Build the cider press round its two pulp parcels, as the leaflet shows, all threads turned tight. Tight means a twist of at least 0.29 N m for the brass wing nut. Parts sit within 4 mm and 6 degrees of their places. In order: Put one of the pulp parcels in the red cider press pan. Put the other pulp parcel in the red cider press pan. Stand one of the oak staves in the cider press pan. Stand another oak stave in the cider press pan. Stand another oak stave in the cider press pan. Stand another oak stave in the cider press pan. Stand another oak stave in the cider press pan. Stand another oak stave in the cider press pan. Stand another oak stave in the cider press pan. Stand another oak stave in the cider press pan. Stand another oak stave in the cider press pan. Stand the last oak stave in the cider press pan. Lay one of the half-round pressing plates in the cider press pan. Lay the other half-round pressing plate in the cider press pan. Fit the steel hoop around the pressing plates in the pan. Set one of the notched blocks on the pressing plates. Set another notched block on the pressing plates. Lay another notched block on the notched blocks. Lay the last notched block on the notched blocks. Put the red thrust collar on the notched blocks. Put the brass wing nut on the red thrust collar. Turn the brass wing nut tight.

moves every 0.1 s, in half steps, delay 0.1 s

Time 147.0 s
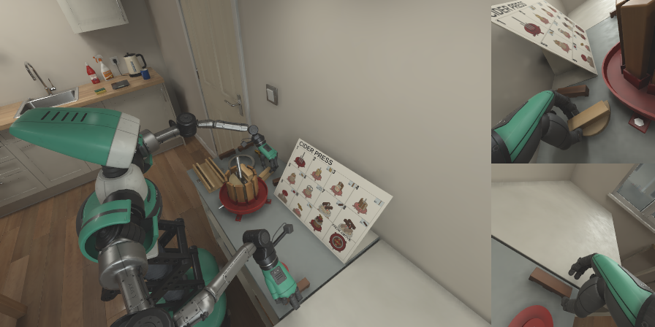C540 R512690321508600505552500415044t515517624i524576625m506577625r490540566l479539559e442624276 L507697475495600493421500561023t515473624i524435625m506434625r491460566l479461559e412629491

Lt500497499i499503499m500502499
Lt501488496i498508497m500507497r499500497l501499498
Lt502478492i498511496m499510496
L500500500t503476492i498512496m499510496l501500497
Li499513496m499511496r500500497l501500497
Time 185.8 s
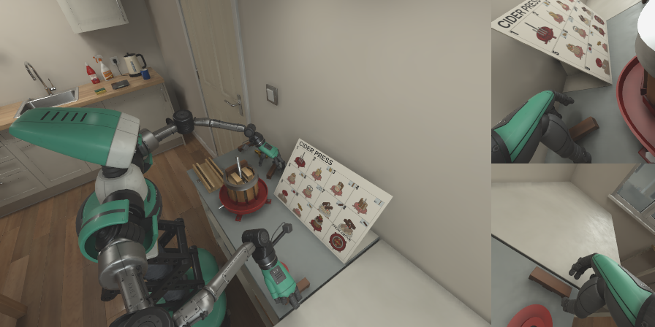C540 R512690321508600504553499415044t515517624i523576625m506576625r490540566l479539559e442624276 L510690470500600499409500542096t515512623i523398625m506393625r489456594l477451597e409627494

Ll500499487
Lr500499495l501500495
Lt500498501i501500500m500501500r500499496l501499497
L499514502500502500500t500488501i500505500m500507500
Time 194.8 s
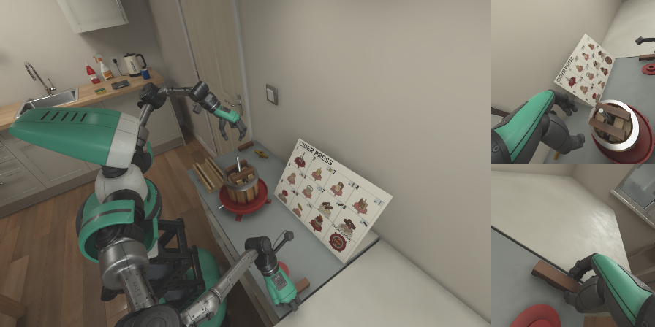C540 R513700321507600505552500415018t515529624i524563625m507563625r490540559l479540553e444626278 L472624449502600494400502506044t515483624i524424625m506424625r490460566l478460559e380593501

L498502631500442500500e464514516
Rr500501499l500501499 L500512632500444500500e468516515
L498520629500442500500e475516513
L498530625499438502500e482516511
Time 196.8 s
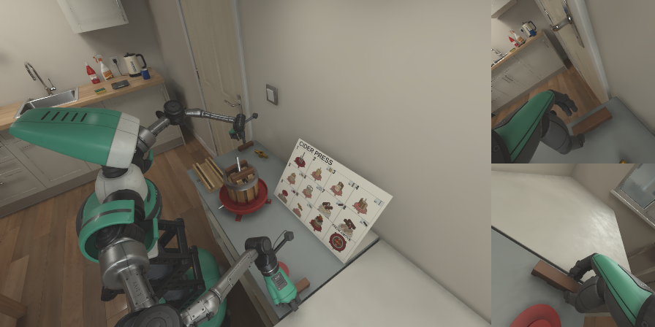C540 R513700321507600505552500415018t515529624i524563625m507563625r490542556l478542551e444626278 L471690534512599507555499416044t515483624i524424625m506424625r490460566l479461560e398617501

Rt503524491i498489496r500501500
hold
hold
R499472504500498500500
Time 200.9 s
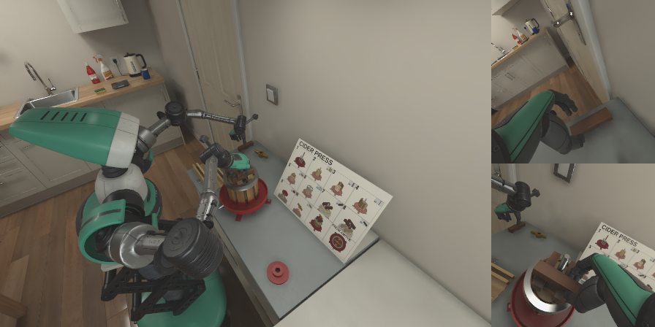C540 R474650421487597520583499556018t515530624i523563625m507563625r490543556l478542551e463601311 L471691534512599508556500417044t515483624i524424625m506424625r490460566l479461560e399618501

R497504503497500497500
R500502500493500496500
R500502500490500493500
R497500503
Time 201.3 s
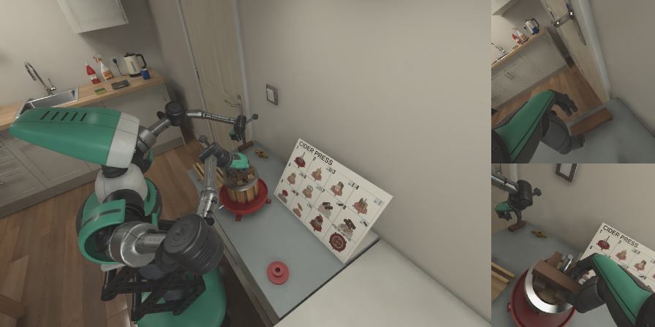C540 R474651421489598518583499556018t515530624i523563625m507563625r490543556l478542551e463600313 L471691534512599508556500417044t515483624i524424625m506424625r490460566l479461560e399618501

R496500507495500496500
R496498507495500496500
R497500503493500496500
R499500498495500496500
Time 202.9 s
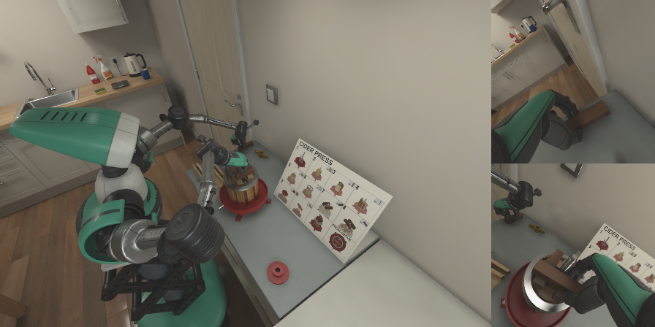C540 R474652422494599510583499556023t516527624i523566625m507564625r490543556l478542551e463598317 L471700535511599506555499417023t515472624i524435625m506435625r490460566l479461560e401623500

R514454481t500489500i500511500m500514500r500500503 Lt502485495i499506498m500506497r500500497l500500497
R534460450499504498500t500484500i500517500m500517500r500498506l501498505e481496452 Lt502477491i498512496m500511495l501500497
R553488416497508497500i500513500r500499504l501499504e476512428 L498500499t502478492r500500497
R557520396494520498500r500497504l501498504 Lt502478492i498513496m499512495r500500497l501499498
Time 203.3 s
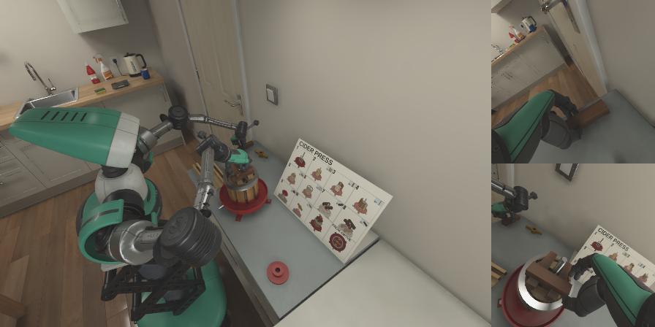C540 R477646418495599510584499555043t516518624i523576625m507577625r490542559l478540552e462597313 L471701535511599506555499417019t515469623i524435625m506435625r490460564l479461557e401623500

R550546392494530498500r500499505l501499505 Lt502479493l501500498
R539566399494532498500r500499503 Lr500500497l500500498
R532576403494532498500r500500502 Lr500500497l500500498
R530578402496528499500r500500501
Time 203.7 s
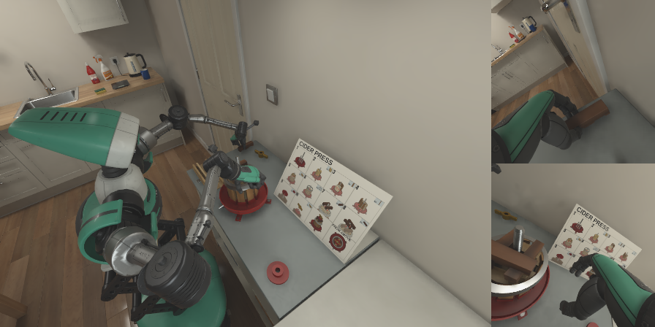C540 R487651399497600508591499542057t515511624i523583625m507583625r490540564l479538558e457604297 L471701535511599507555499417019t515470624i523436625m506436624r490460561l479460555e401623500

R530574400496526499500 Lt502478492m500511496r500499497l500499498
R533572399496522501500e459546442
R533570397494520500500
R533568397494518498500 Lr500499499l500499499
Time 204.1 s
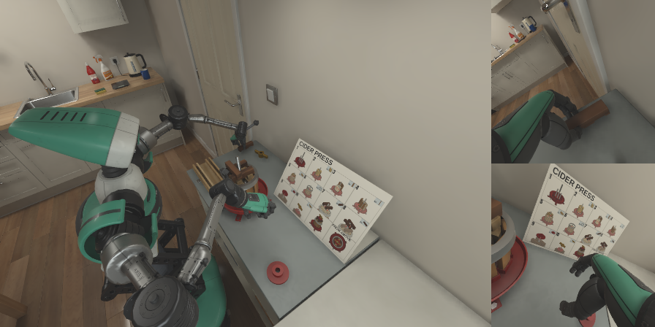C540 R494668377499600506597500522057t515511624i523583625m507583625r490540566l479539560e450614285 L471701535511599507555499417019t515470624i523436625m506436625r490460558l479460552e401623500

R534566395494518498500
R533564397494516498500
R532560403494516500500 Lr499499499l500499499
R528552416496514501500
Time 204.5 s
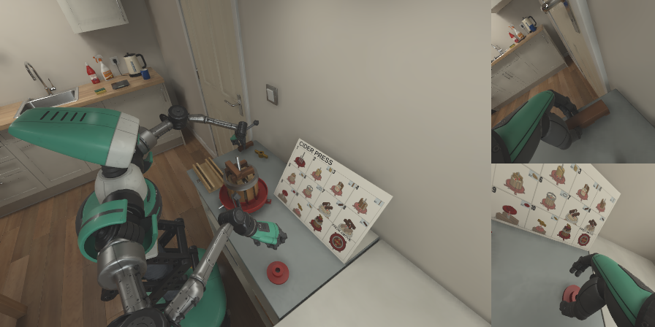C540 R501682356500600502599500511057t515511624i523583625m507583625r490540566l479539560e440623275 L471701535511599507555499417019t515470624i523436625m506436625r490459557l478459552e401623500

R524538436496510499500
R514520462 Lr500498499
R504508487
hold
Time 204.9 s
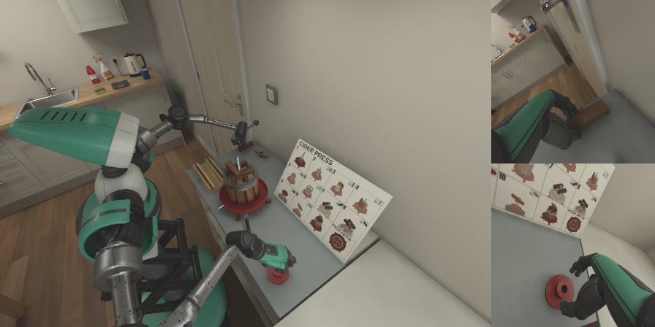C540 R506690343500600500600500504057t515511624i523583625m507583625r490540566l479539560e434628271 L471701535511599507555499417019t515470624i523436625m506436625r490458556l478458551e401623500

hold
hold
L502472494500502500500
L501444484501510498500
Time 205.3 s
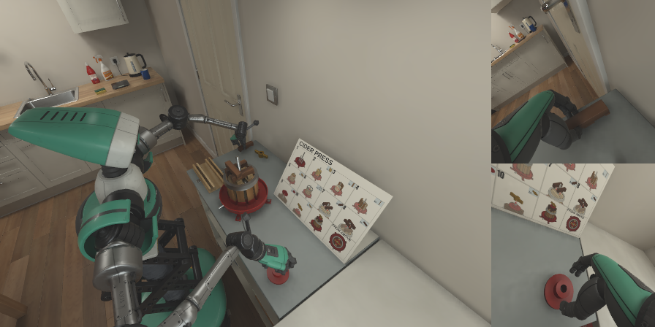C540 R506690342500600500600500504057t515511624i523583625m507583625r490540566l479539560e434628271 L471701535511599507555499416019t515470624i523436625m506436625r490457555l478458551e401623500

L506426452501530498500e464450516
R498498499 L506428418501550498500e452446519
L511428397501562496500e451452518
L512424391501566496500e450458514
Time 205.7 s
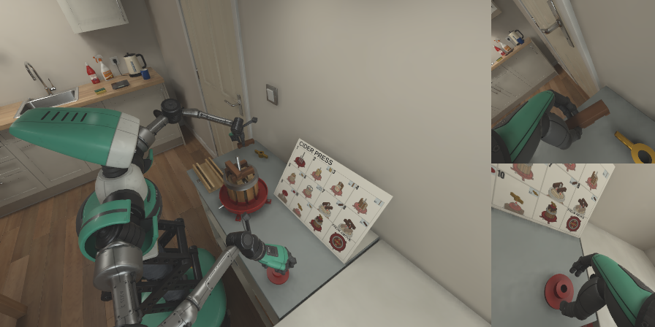C540 R506690343500600500600500504057t515511624i523583625m507583625r490540566l479539560e434628271 L472687523514599504533499406019t515470624i523436625m506436625r490457555l478458551e395615503

L515428390501568496500e459468511
L515426390501568496500e467472507
L517426390499564498500e477472501
L518422393497558497500t501478492e484472497
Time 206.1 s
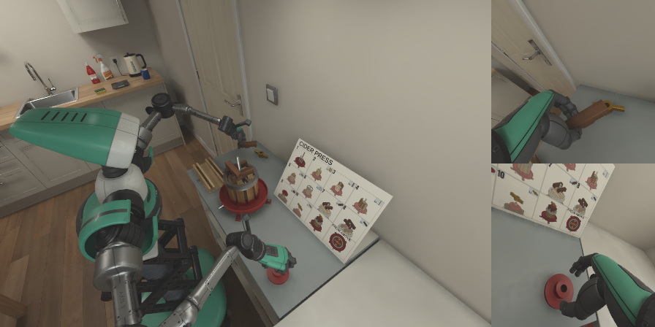C540 R506690343500600500600500504057t515511624i523583625m507583625r490540566l479539560e434628271 L475672501518598498487500401019t515470624i523436625m506436625r490457555l478458551e386608505

L519424391495554496500e492472493
L518426393495552494500e498476491
L521424391495554494500e499474491
L517426390495556494500e503476489
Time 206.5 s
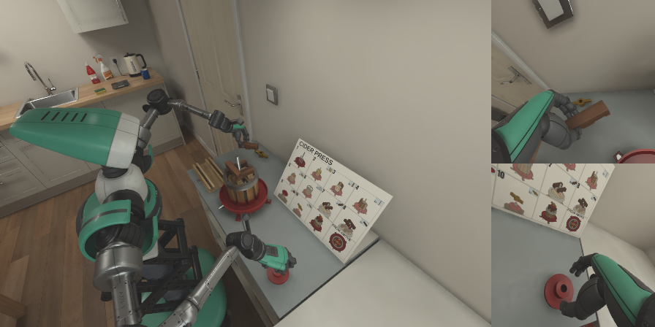C540 R506690343500600500600500504057t515511624i523583625m507583625r490540566l479539560e434628271 L479657479519598489452499412018t514470624i523436625m506436625r490457555l478458551e384602504

L506440385495554496500e508480488
L495452379495550494500e510484488
L482470382495542494500e509488490
L472490393495536496500e509492492
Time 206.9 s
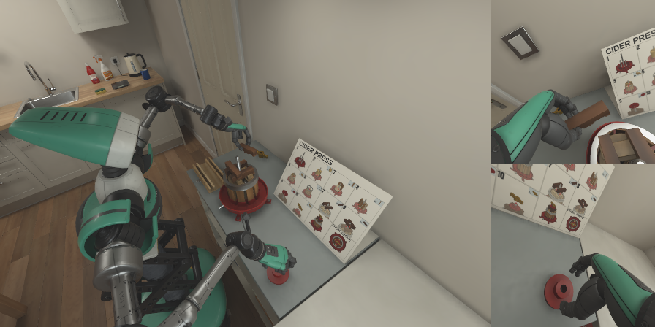C540 R506690343500600500600500504057t515511624i523583625m507583625r490540566l479539560e434628271 L480645455517597480424500435018t514470624i523436625m506436625r490457555l478458551e386598501

L477512424494524498500
L488524459496512499500
L495522484
hold
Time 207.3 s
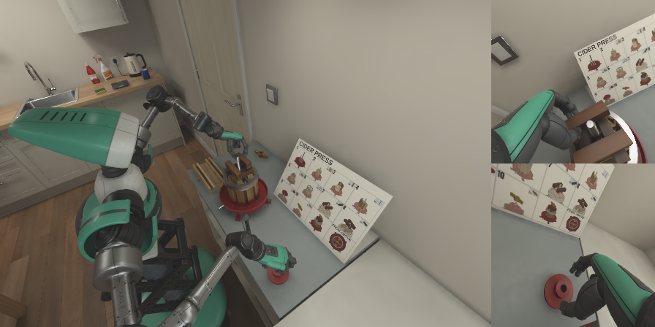C540 R506690342500600500600500504057t515511624i523583625m507583625r490540566l479539560e434628271 L476648442515596476415500447018t514470624i523436625m506436625r490457555l478458551e388597500

L500500500
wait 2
L499502502498500499500
L497506503
L496510505497500497500
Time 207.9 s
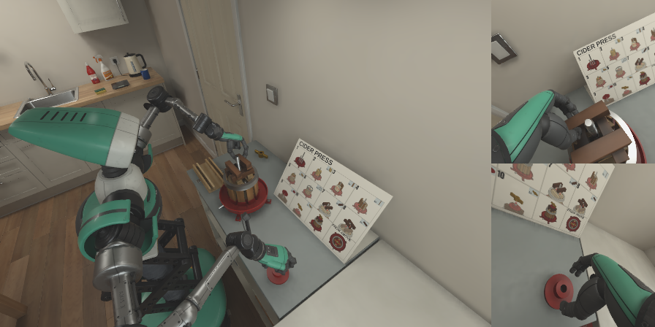C540 R506690343500600500600500504057t515511624i523583625m507583625r490540566l479539560e434628271 L476648441515596475415500447018t514470624i523436625m506436625r490457555l478458551e388598500

L498508499
L504504495
L505502491
L504504495504500501500
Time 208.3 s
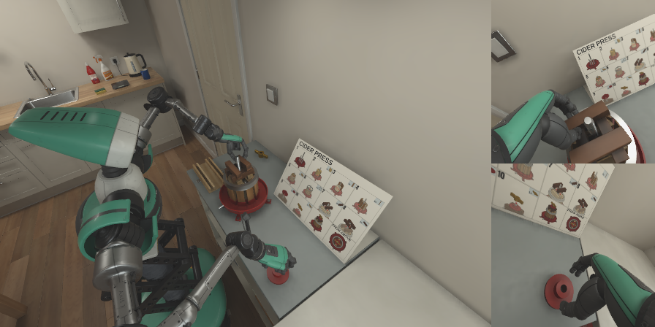C540 R506690343500600500600500504057t515511624i523583625m507583625r490540566l479539560e434628271 L476650441516595474415500447018t514470624i523436625m506436625r490457555l478458551e388599501

L501504496505500504500
L501502498508500507500
L502500494508500507500
L504500493507500504500
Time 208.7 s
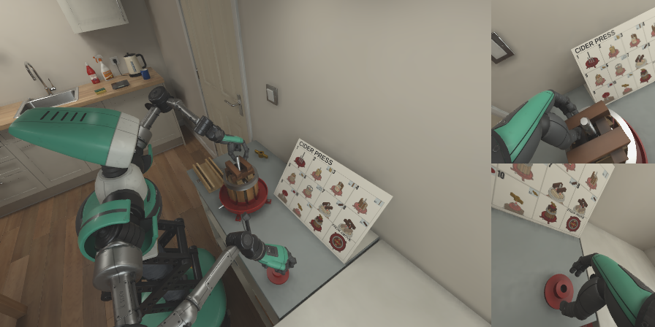C540 R506690343500600500600500504057t515511624i523583625m507583625r490540566l479539560e434628271 L477651441513597478415500447018t514470624i523436625m506436625r490457555l478458551e390598499

L505500491506500502500
L504500495508500502500
L501502498507500504500
L497504503
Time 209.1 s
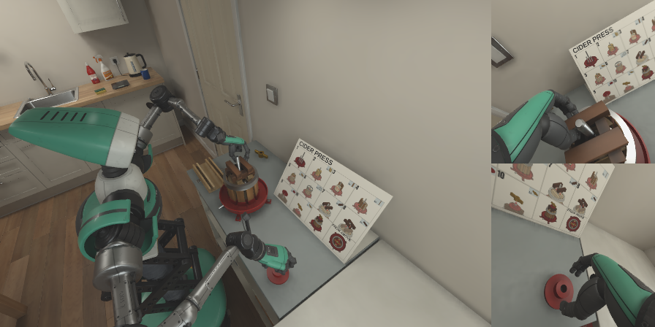C540 R506690343500600500600500504057t515511624i523583625m507583625r490540566l479539560e434628271 L477651439511598483415501447018t514470624i523436625m506436625r490457555l478458551e393596497

hold
L497502503
hold
hold
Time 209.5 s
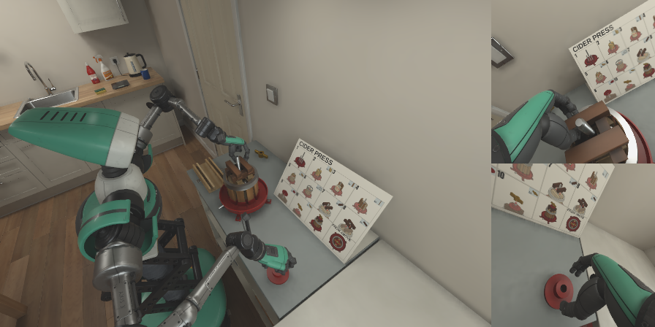C540 R506690342500600500600500504057t515511624i523583625m507583625r490540566l479539560e434628271 L477651440510598484415500447018t514470624i523436625m506436625r490457555l478458551e394596496

hold
L499502504
L498502506
hold
hold
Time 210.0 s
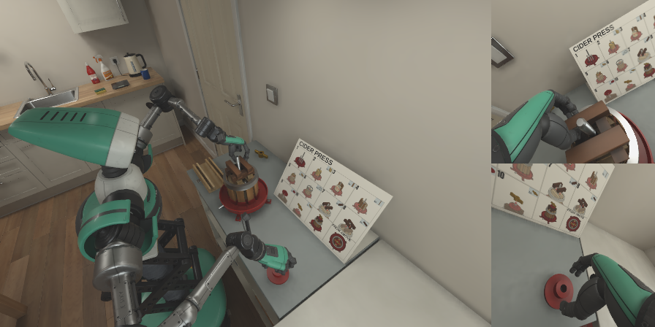C540 R506690342500600500600500504057t515511624i523583625m507583625r490540566l479539560e434628271 L477651440510598484415500447018t514470624i523436625m506436625r490457555l478458551e393596497

hold
R502520501 Lt501489497i500506499m500506498
R502540499t500504500i500497500m500497500 Lt500499500i500501500m500501500
R502550499t500509500i500491500m500492500 Lt500501500i500499500m500499500
R501540498502502501500t500512500i500488500m500488500 Lt500501500i499498500m500498500
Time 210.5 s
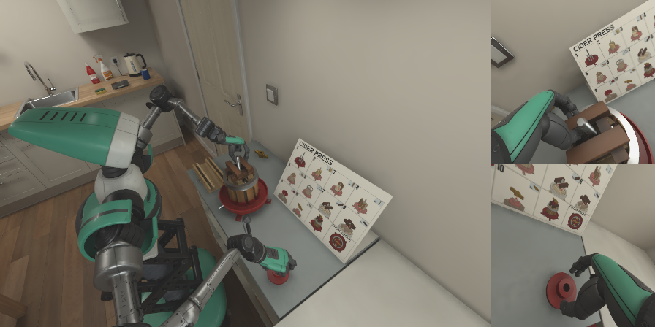C540 R506694342500600500600500504056t515511624i523582625m507583625r490540566l479539560e434628272 L477651440510598484415500447020t515471624i524436625m506436625r490457555l478458551e393596497

R500524500t500511500i500488500m500488500 Lt500501500i500498500m500498500
R500510500500500500500t500504500i500499500m500499500 L500498500t500502500i500497500m500497500
Rt500510498i500496499m499497499r500501498l500501498 L500486500t499504500i500497500m500497500
Rt501519495i499493498m499494497r500500497l501500497 L501474498t500503500m500497500r500501501l500500501e493484496
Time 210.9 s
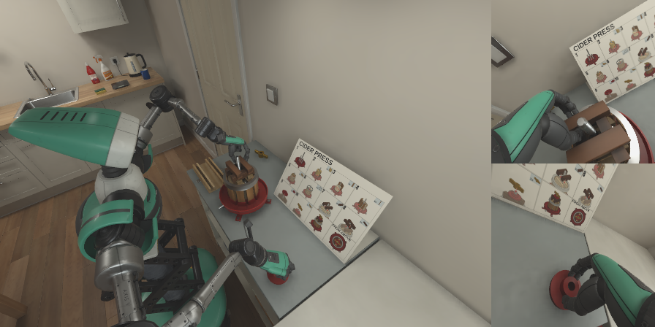C540 R506700342500600500600500503036t515521624i523572625m507573625r490540566l479539560e436628272 L477651441510598484415500447025t515473624i524433625m506433625r490457555l478458551e393596497

Rt501519495i499491498m499491497 L500468500i500498500r500502504l500502503
R500500500t502519495i499489498m500490497r500500497l501500497 L500472500t501501500l501502505
Rr500500497 L498482499m500499500r500502506l501502506
Rl500500497 Li500499500r500500504l500500503
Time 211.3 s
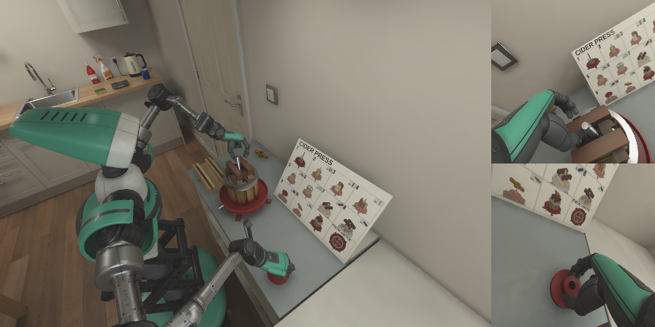C540 R506700342500600500600500503032t515524624i524571625m506572624r490540562l479539556e436628272 L477646440510598484415500447030t515476624i524430625m506430625r490459559l478460554e392594496

Rr500500497l500500498 Lr500500502l500500503
Rl500500498 L500500500r500500502
Lr500500502
R499484502m500491498r500501498l500501498 L504492516502500501500t500507500i500494500m500494500l501500501
R498456508500498500500 L508480542505496504500t500512500i500489500m500489500r500500502
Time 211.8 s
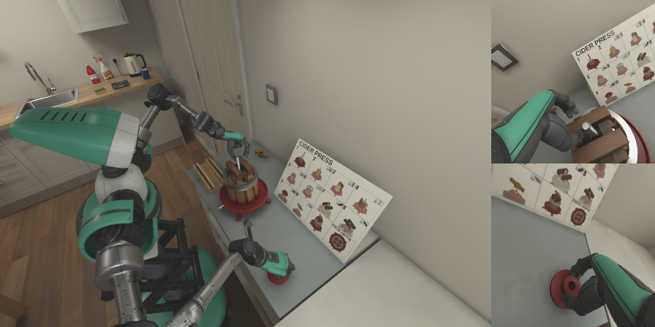C540 R506700342500600500600500503032t515524624i524571625m506571624r490540559l479539553e436628272 L477645440510598484415500447031t515476624i524430625m506430625r490459564l478460558e392594496

R493430529500492500500 L515482576506492506500
R481416561500484500500r500501499l500501499 L521506603506488506500l500501501
R472414586500478500500 L526538614506478506500r500501501e489518515
R470412598500474500500 L530560616506466506500
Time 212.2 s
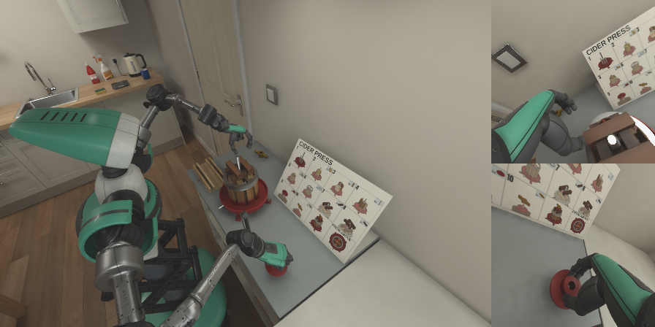C540 R505689348500600500600500508032t515524624i524571625m506571625r490541557l479540552e436627273 L480644453508599488418499443053t515487624i524419625m506419625r490459565l479460559e389596499

R471412596500474500500r499501499l500501500 L530570607506458506500
R471412594500474500500 L530578601505460504500
R470412593500472500500 L529582597505464504500
R471410596502470501500 L530584595505466504500e533530493
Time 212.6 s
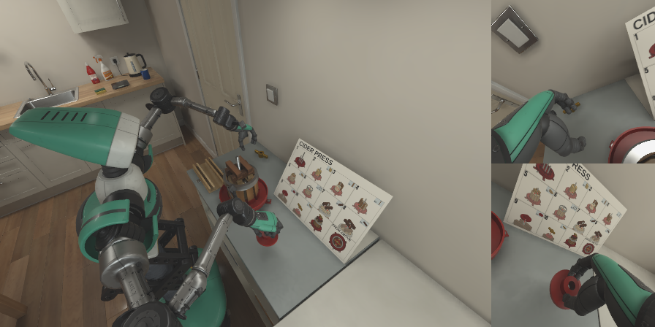C540 R498672367500600500597500526032t515524624i524571625m506571625r490542556l478542551e445620279 L485657475505600493434498425054t515488624i524419625m506419625r490460566l478461560e391600500

R471408594502466501500 L530586593505462504500e540528487
R472408592502462501500 L533586591505458504500e552536480
R473406590500458500500 L535584590505464504500e551540478
R471406589500456500500 L535584590503476503500
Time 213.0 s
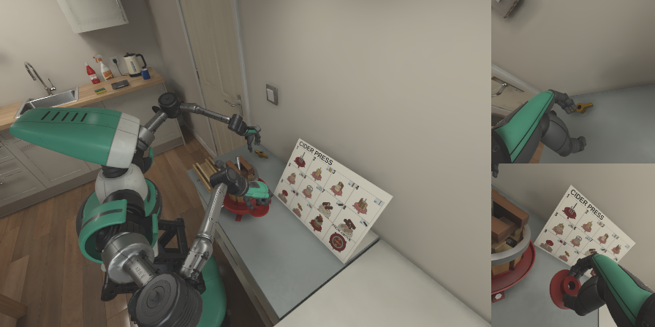C540 R493655385500600500588500547032t515524624i524571625m506571625r490542556l478542551e453611289 L491674495503600496456498410054t515488624i524419625m506419625r490460566l478461560e399607498

R470408591502454501500 L534576581504488501500
R467414595502448501500 L531560564502494501500
R465424600502452501500 L524538539502496501500
R461436607502464499500e523460589
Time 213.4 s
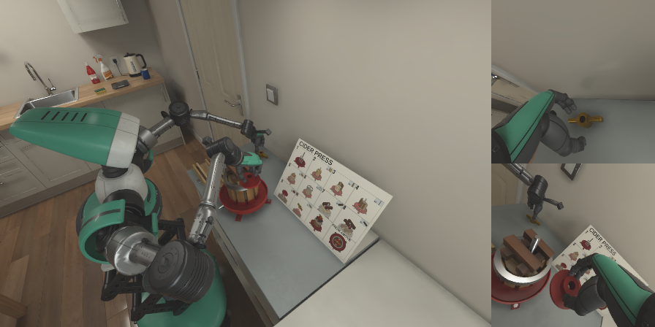C540 R486637404499600499568501573032t516524624i524571625m506571625r490542556l478542551e459602302 L498689511500600498467499406054t515488624i524419625m506419625r490460566l478461560e408616494

R457454608502474499500e518460593 L504502501
R453472605500480500500e513468590
R462494585500484500500
R477516554 L501500498
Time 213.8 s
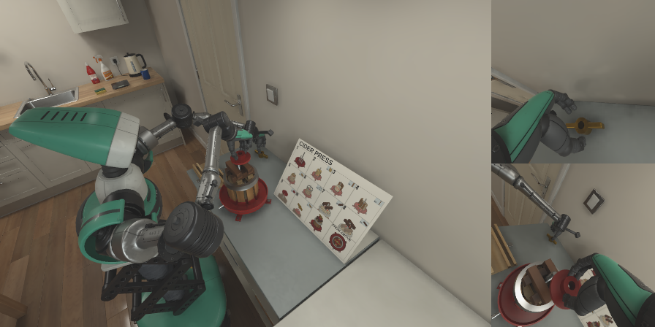C540 R478628425500600500551501586032t516524624i524571625m506571625r490542556l478542551e463595320 L499691514500600499468499405054t515488624i524419625m506419625r490460566l478461560e409618493

R491522522502496499500
R497514503
hold
hold
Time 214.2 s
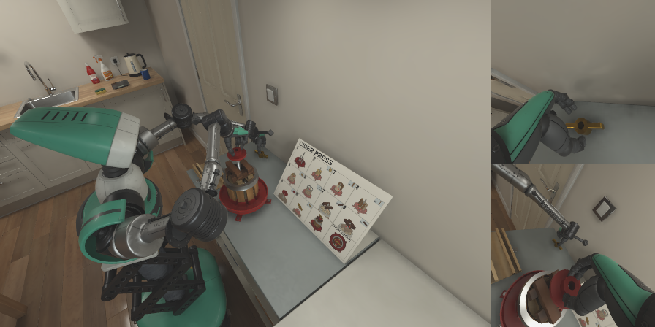C540 R475631433500600500547500588032t516524624i524571625m506571625r490542556l478542551e464595326 L500692513500600499468499405054t515488624i524419625m506419625r490460566l478461560e410618493

hold
hold
hold
hold
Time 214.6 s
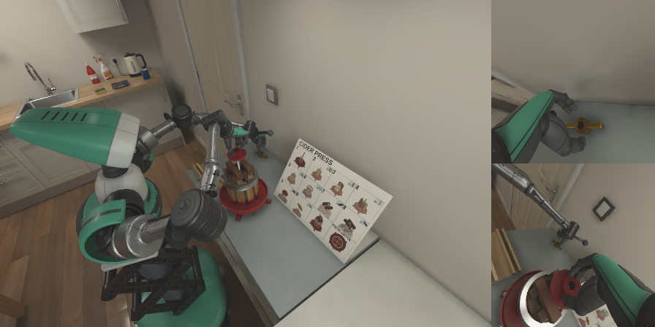C540 R475631432500600500547500588032t516524624i524571625m506571625r490542556l478542551e464595326 L499692513500600499468499405054t515488624i524419625m506419625r490460566l478461560e410618493

R498500499
R496502499501500498500
R498506499
R499508498
R499510498
